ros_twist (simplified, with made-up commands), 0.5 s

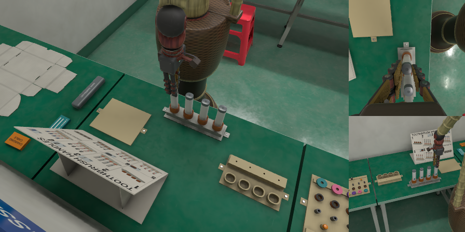R 447 148 179, -2 0 -100, -100 -5 2, 24. Base. Camera 895 424 787, -47 -29 -84, -50 86 -2

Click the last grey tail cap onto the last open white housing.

twist: {linear: {x: 0.000, y: 0.000, z: 0.000}, angular: {x: 0.00, y: 0.00, z: 0.00}}
gripper: {position: 0.039}
cmd_vel: {linear: {x: 0.000, y: 0.000}, angular: {z: 0.000}}
